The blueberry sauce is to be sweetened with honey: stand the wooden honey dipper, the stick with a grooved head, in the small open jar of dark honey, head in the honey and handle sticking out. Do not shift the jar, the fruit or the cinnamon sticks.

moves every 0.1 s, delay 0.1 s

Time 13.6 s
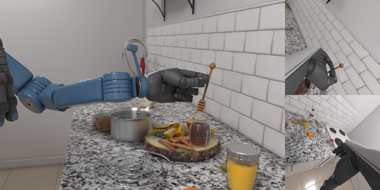C512 R428530366499600500583500444136t521485675i530648677m506649678r482650673l460647646e318459308 L552531447594501466467498406000t524444654i527424656m509436589r485439579l469440572e399553505

L498511503501500498500e492510488
L496516503501500496500e490511490
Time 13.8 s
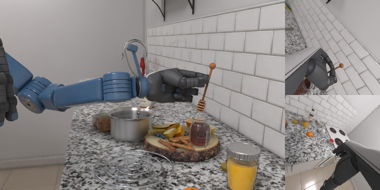C512 R428530366499600500583500444136t521485675i530648677m506649678r482650673l460647646e318459308 L552531447594501467467498406000t524444654i527424656m509436589r485439579l469440572e399553504

L494517501501500496500t499494498e490511489
L493519501501500497500e489511487
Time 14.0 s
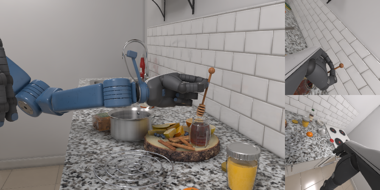C512 R428530366499600500583501444136t521485675i530648677m506649678r482650673l460647646e318460308 L552535448594499466466500406000t524444654i527424656m509436589r485439579l469440572e396556503

L494522501e491509488
L495523500
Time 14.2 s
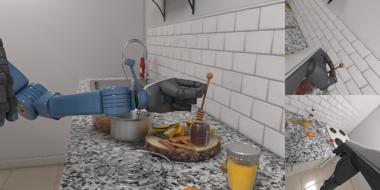C512 R428530366499600500583500444136t521485675i530648677m506649678r482650673l460647646e318460308 L551539448594498466466501406000t524444654i527424656m509436589r485439579l469440572e393559502

L496523501e495505489
L497520500e491507481
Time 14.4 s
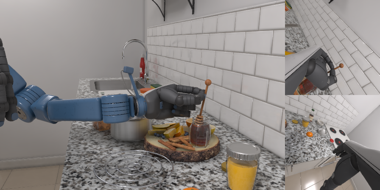C512 R428530366499600500583500444136t521485675i530648677m506649678r482650673l460647646e318460308 L550544448594497466466502406000t524444655i527424656m509436589r485439579l469440572e392561501

L498515500e489509474
L497511500e490508474
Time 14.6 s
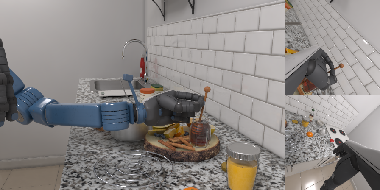C512 R428530366499600500583500444136t521485675i530648677m506649678r482650673l460647646e318459308 L550549448594497466466502406000t524444655i527424656m509436589r485439579l469440572e389563498

L497508500e492505478
L497503500e497501485
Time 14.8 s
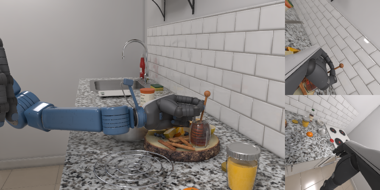C512 R428530366499600500583501444136t521485675i530648677m506649678r482650673l460647646e318460308 L550552448594498466466502406000t524444655i527424656m509436589r485439579l469440572e386565494

L498500500
hold
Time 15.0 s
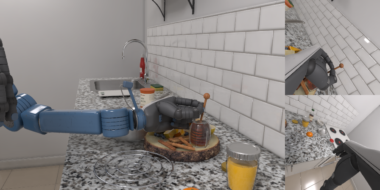C512 R428530366499600500583500444136t521485675i530648677m506649678r482650673l460647646e318459308 L550554448594498466466502406000t524444655i527424656m509436589r485439579l469440572e385566491

hold
hold
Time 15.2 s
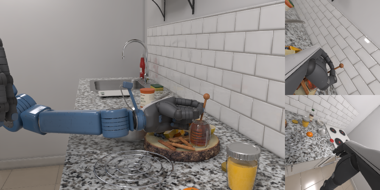C512 R428530366499600500583500444136t521485675i530648677m506649678r482650673l460647646e318460308 L550554448594497466466502406000t524444655i527424656m509436589r485439579l469440572e385566491

hold
hold
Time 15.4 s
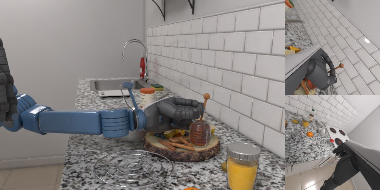C512 R428530366499600500583500444136t521485675i530648677m506649678r482650673l460647646e318460308 L550554448594497466466502406000t524444655i527424656m509436589r485439579l469440572e385566491

L498497499
hold
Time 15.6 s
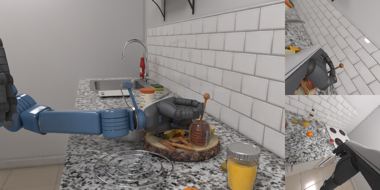C512 R428530366499600500583500444136t521485675i530648677m506649678r482650673l460647646e318460308 L550554448594497466466502406000t524444655i527424656m509436589r485439579l469440572e385566491

hold
hold
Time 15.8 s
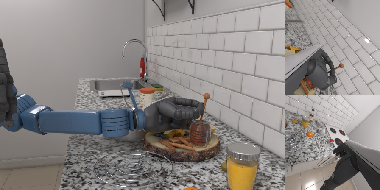C512 R428530366499600500583500444136t521485675i530648677m506649678r482650673l460647646e318460308 L550553448594497466466502406000t524444655i527424656m509436589r485439579l469440572e385566491

Lt499497499i500504498
Lt501500500i500501500
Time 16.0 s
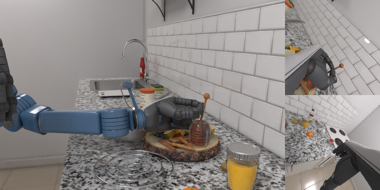C512 R428530366499600500583500444136t521485675i530648677m506649678r482650673l460647646e318460308 L550553448594497466466502406000t524444655i527424656m509436589r485439579l469440572e385566491

Lt500501500i500499500
hold
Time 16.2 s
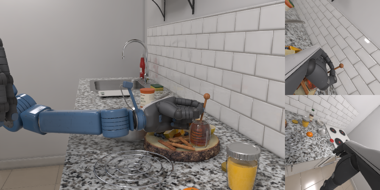C512 R428530366499600500583500444136t521485675i530648677m506649678r482650673l460647646e318460308 L550553448594497466466502406000t523444655i526424657m509436589r485439579l469440572e385566491

Lt500502500i500498500
Lt500503500i500496500m500501503r500501502l500501502
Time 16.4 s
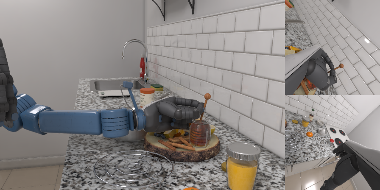C512 R428530366499600500583500444136t521485675i530648677m506649678r482650673l460647646e318460308 L550553448594497466466502406000t524445655i527423656m509436589r485439579l469440572e385566491

Lt500506500i499493500m500501508r500502506l500502503
Li499494500m500501508r501505507l501503508
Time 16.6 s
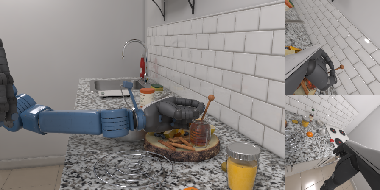C512 R428530366499600500583500444136t521485675i530648677m506649678r482650673l460647646e318460308 L550553448594497466466502406000t524446655i527422657m509437589r485439580l469440573e385566491

Lt501503500i499496500m500500509r500502508l501502504
Lt501501500m500501508l502503505
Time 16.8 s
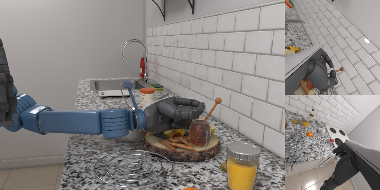C512 R428530366499600500583500444136t521485675i530648677m506649678r482650673l460647646e318460308 L550553448594497466466502406002t524450655i526417656m509438596r486442585l469442576e385566491

Lm500500507r500499505l501502504
Lm500500503r500500503l501501505
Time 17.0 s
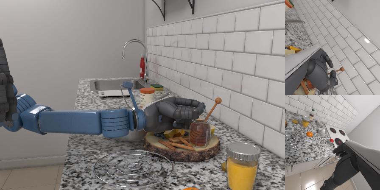C512 R428530366499600500583500444136t521485675i530648677m506649678r482650673l460647646e318460308 L550553448594497466466502406003t524451655i526415657m509438601r486443589l469444579e385566491

L494498501m500500502r500500503l500500503
L487497504r500500502
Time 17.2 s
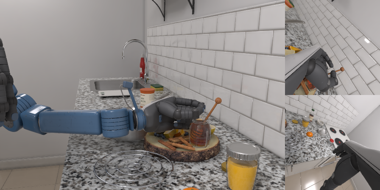C512 R428530366499600500583500444136t521485675i530648677m506649678r482650673l460647646e318460308 L550553448594497466466502406003t524451655i526415657m509438604r486443592l470445583e385566491

L479493507l500500501
L471487511
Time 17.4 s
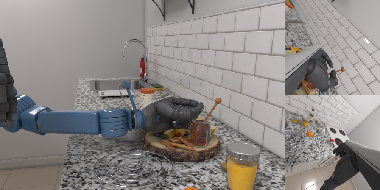C512 R429530366499600500583501444136t521485675i530648677m506649678r482650673l460647646e318460308 L548553449594498466466502406003t524451655i526415657m509439605r486443593l469445584e383568492

L467480512
L468472511
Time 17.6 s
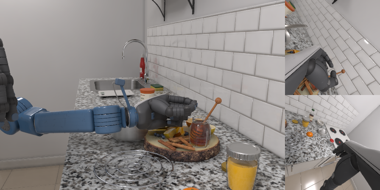C512 R428530366499600500583501444136t521485675i530648677m506649678r482650673l460647646e318460308 L542551451594498466466501406003t524451655i526415657m509439605r486443593l469445584e379571495

L473465509e490506511
L476463508e495503510
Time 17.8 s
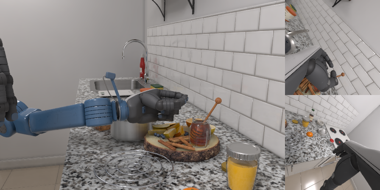C512 R428530366499600500583501444136t521485675i530648677m506649678r482650673l460647646e318460308 L535546453594498466466501406003t524451655i526415657m509439605r486443593l469445585e374575498

L480468507e497502507
L484474505e498502504
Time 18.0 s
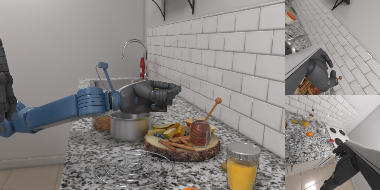C512 R428530366499600500583501444136t521485675i530648677m506649678r482650673l460647646e318459308 L530539455594498466466501406003t524451655i526415657m509439605r486443593l469445585e372576501

L489482504
hold
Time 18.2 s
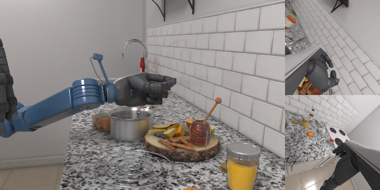C512 R428530366499600500583501444136t521485675i530648677m506649678r482650673l460647646e318460308 L527534456594498466466501406003t524451655i526415657m509439605r486443593l469445585e371576502

hold
hold
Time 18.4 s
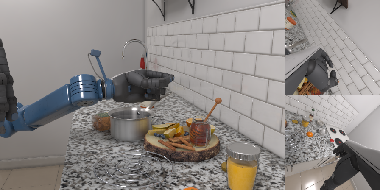C512 R428530366499600500583501444136t521485675i530648677m506649678r482650673l460647646e318460308 L526532457594498466466501406003t524451655i526415657m509439605r486443593l469445585e371577502

hold
hold
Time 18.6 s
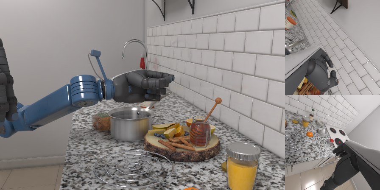C512 R428530366499600500583501444136t521485675i530648677m506649678r482650673l460647646e318460308 L526532457594498466466502406003t524451655i526415657m509439605r486443593l469445585e371577502

hold
hold
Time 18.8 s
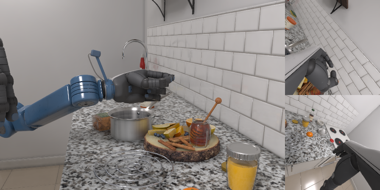C512 R428530366499600500583501444136t521485675i530648677m506649678r482650673l460647646e318460308 L526532457594498466466502406003t524451655i526415657m509439605r486443593l469445585e371577502

hold
hold
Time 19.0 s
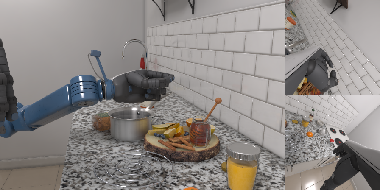C512 R428530366499600500583500444136t521485675i530648677m506649678r482650673l460647646e318460308 L526532457594497466466502406003t524451655i526415657m509439605r486443593l469445585e371577502

hold
hold
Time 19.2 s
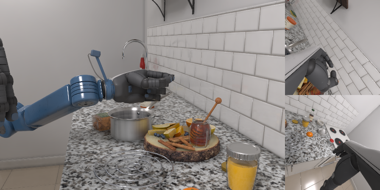C512 R428530366499600500583500444136t521485675i530648677m506649678r482650673l460647646e318460308 L526532457594497466466502406003t524451655i526415657m509439605r486443593l469445585e371577502

hold
hold
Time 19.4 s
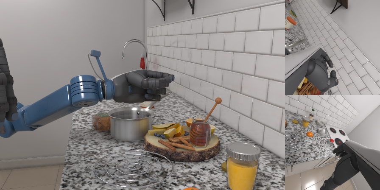C512 R428530366499600500583500444136t521485675i530648677m506649678r482650673l460647646e318460308 L526532457594497466466502406003t524451655i526415657m509439605r486443593l469445585e371577502

hold
hold
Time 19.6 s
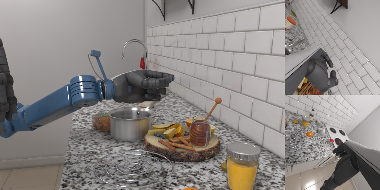C512 R428530366499600500583500444136t521485675i530648677m506649678r482650673l460647646e318460308 L526532457594497466466502406003t524451655i526415657m509439605r486443593l469445585e371577502

hold
hold
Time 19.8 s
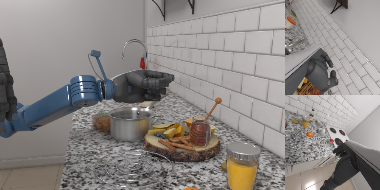C512 R428530366499600500583500444136t521485675i530648677m506649678r482650673l460647646e318460308 L526532457594497466466502406003t524451655i526415657m509439605r486443593l469445585e371577502

hold
hold
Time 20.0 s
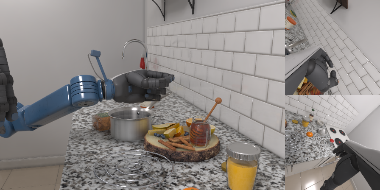C512 R428530366499600500583500444136t521485675i530648677m506649678r482650673l460647646e318460308 L526532457594497466466502406003t524451655i526415657m509439605r486443593l469445585e371577502

done
